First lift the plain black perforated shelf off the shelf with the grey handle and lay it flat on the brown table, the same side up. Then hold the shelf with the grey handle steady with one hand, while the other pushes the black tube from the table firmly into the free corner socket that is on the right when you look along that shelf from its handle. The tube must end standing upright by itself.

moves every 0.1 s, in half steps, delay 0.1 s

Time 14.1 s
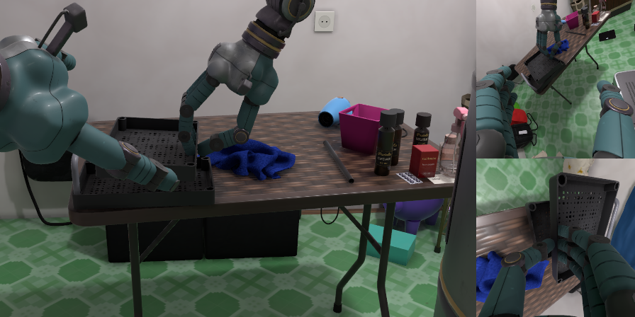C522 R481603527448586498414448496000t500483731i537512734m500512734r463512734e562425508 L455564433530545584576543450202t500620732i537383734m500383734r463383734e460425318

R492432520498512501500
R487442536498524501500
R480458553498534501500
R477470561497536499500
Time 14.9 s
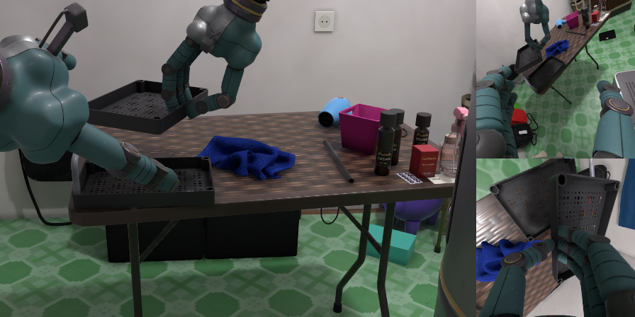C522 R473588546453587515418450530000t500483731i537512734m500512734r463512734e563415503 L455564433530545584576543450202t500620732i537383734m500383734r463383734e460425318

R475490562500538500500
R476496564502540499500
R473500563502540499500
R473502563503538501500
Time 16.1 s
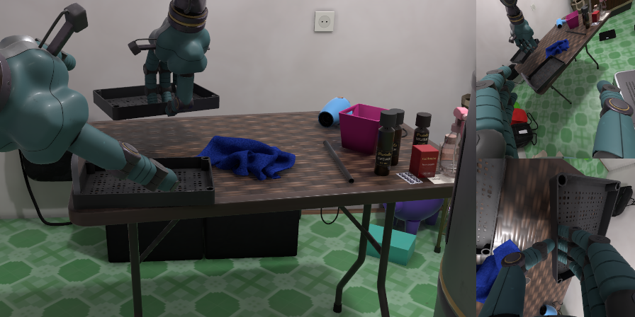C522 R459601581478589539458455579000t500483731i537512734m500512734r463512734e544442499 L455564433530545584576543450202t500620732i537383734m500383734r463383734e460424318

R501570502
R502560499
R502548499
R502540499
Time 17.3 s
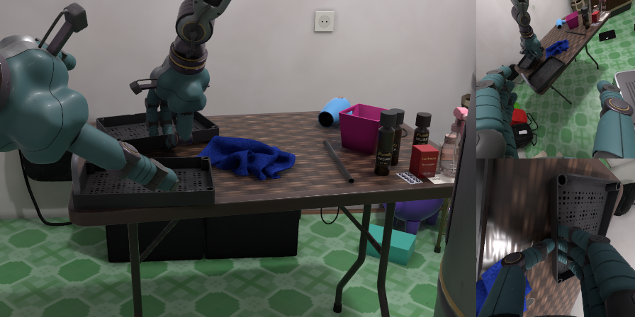C522 R458620582477588541459453578000t500483731i537512734m500512734r463512734e539462498 L455564433530545584576543450202t500620732i537383734m500383734r463383734e460424318

hold
hold
R501500502499500498500e503522505
R501504502e508526512
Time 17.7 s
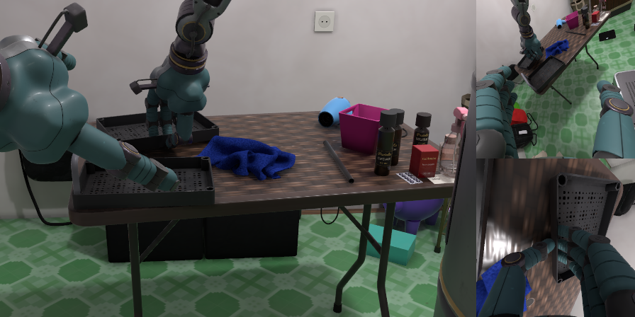C522 R458620582477588541459453578000t500483731i537512734m500512734r463512734e539462498 L455564433530545584576543450202t500620732i537383734m500383734r463383734e460424318

R503506501497502499500e510528515
R504506500497500499500e508526512
R502504499498500501500e504524507
R504508498e500526504
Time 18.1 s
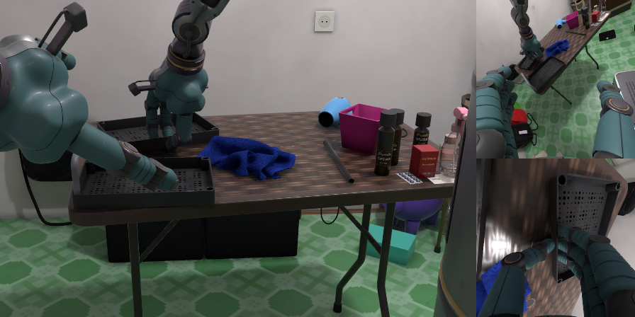C522 R458622582479589540458455579000t500484731i537512734m500512734r463512734e541464500 L455564433530545584576543450202t500620732i537383734m500383734r463383734e460424318

R503494501501500502500
hold
hold
R504496498
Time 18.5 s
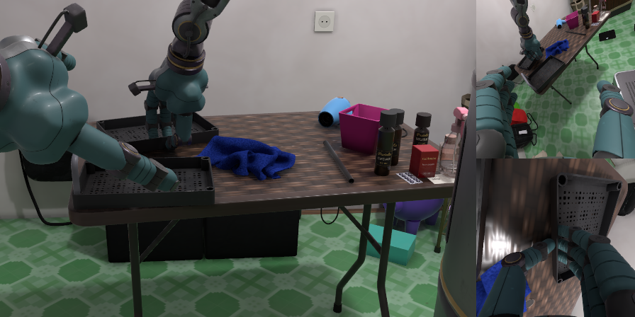C522 R458622582479589539459455579000t500484731i537512734m500512734r463513734e541465500 L455564433530545584576543450202t500620732i537383734m500383734r463383734e460424318

hold
hold
R502496499500500500500t500510496i500495498m500494498r500495498
Rt500503499i500499500m500498500r500499500
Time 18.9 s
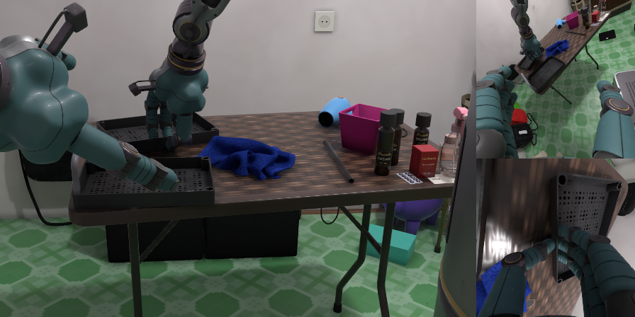C522 R458622582479589539459455579000t500484731i537512734m500512734r463513734e541464500 L455564433530545584576543450202t500620732i537383734m500383734r463383734e460424318

Rt500499500i500501500m500501500r500501500
Rt500499500i500501500m500501500r500501500
Rt500498499i500502499m500502499r500502499
Rt500497499i500502499m500502499r500502499
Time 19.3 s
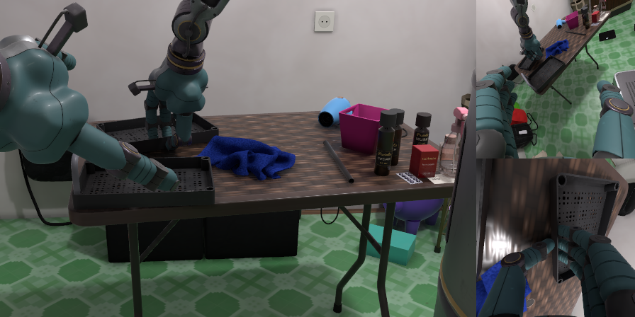C522 R458622582479589539459455579003t500483731i537514734m500514735r463515734e541465500 L455564433530545584576543450202t500620732i537383734m500383734r463383734e460424318

Rt500494501i500506500m500507500r500505500
Rt500493501m500506500
Rt500492502r500504501
Rt500492502
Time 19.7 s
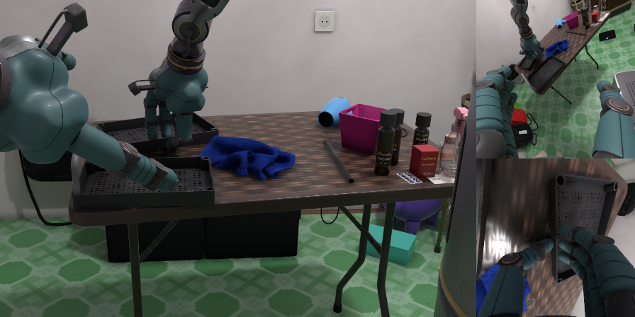C522 R458621582479589540459455579013t500479731i537520734m500520734r463519734e541464500 L455564433530545584576543450202t500620732i537383734m500383734r463383734e460424318

Rt500493502
R504498498t500493502
Rt500493502
R505496497
R505490497t500489502i500505500m500504500r500505500
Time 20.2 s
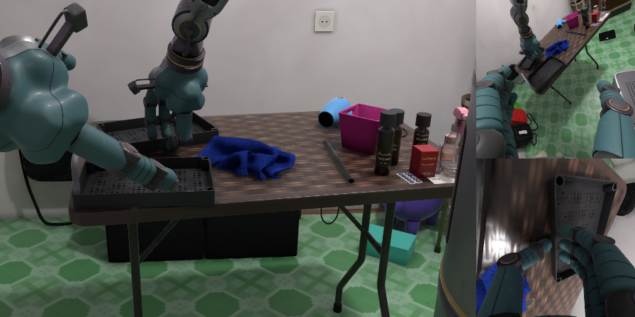C522 R458621582479589540459455579017t500476731i537520734m500521734r463520735e541464500 L455564433530545584576543450202t500620732i537383734m500383734r463383734e460424318

R504474498t500483502i500510500m500510500r500511500
R504456500t500477501i500515500m500515500r500515500
R515432499499496498500t500485499i500513500m500513500r500513500
R529420495496492497500t500497499
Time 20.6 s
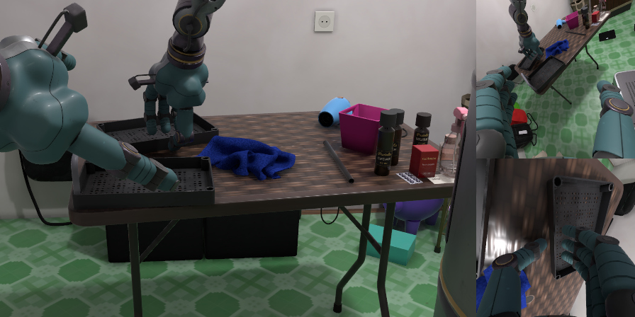C522 R458617582478589540459455579041t500460733i537530734m500530734r463530735e541459500 L455564433530545584576543450202t500620732i537383734m500383734r463383734e460424318

R541420493496488496500t500504499e540424522
R551432490494484492500t500505500
R552446487496484491500 L503498501
R547452492496486491500t500502500
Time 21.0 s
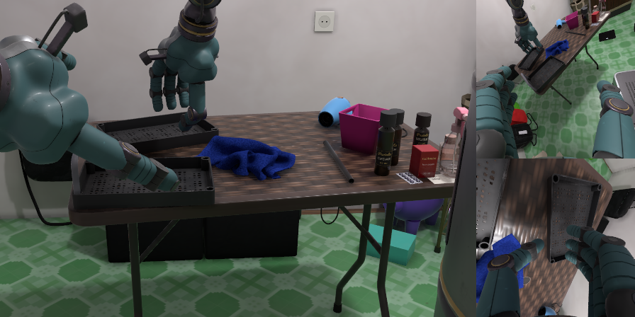C522 R465602580477590537452457576052t500457732i537538734m500538734r463538735e548442502 L455564433530545584576543450202t500620732i537383734m500383734r463383734e460425318

R538462490495488494500
R531470495496492496500
R519484497496496497500
R508492498
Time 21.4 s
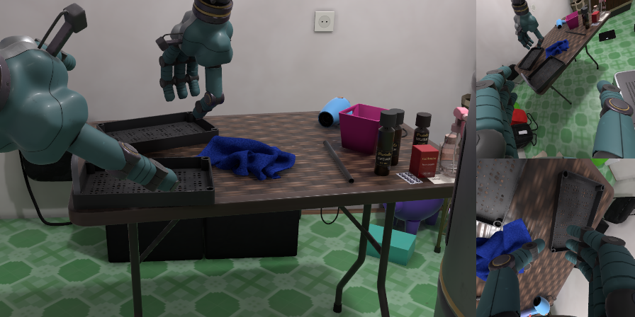C522 R473595579478592534444460572050t500459732i537538734m500538734r463538735e556432506 L455564433530545584576543450202t500620732i537383734m500383734r463383734e460425318

hold
hold
hold
Rt500495502i500509503m500505502r500508502
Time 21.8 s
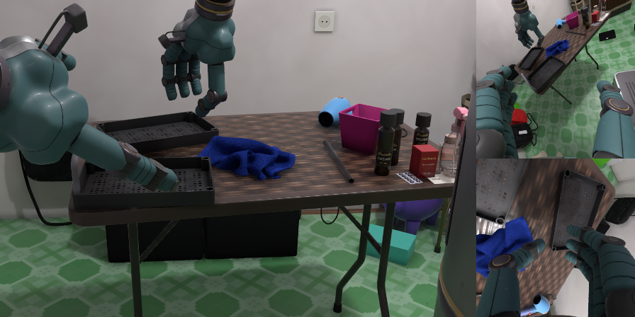C522 R474594578478592532443461572050t500459732i537538734m500538734r463538735e557432507 L455564433530545584576543450202t500620732i537383734m500383734r463383734e460425318

Rt500477506i500536506m500525506r500536506
Rt500453506i500585496m500552505r500585496
Rt500437500i500601478m500560499r500601478
R503496501t500444495i500580469m500552494r500580469
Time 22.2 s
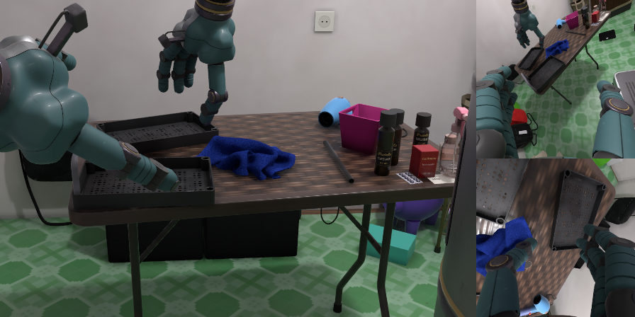C522 R474594578478592532443461572121t500428739i537601739m500576741r463601739e557432507 L455564433530545584576543450202t500620732i537383734m500383734r463383734e460425318

Rt500465493i500541476r500542476
Rt500485496i500518486r500519486
Rt500492497i500508493
Rt500496498
